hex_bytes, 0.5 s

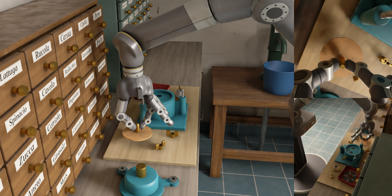R -43 534 928, 4 100 1, 96 -4 29, 7, tips 0 -18 175, 30 109 169, 0 13 177, -30 104 173. Camera 1453, -1 43 90, 100 2 0

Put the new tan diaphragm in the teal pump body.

9649693787FC8096D8FFF8007F08128007AF83480080D807800800800
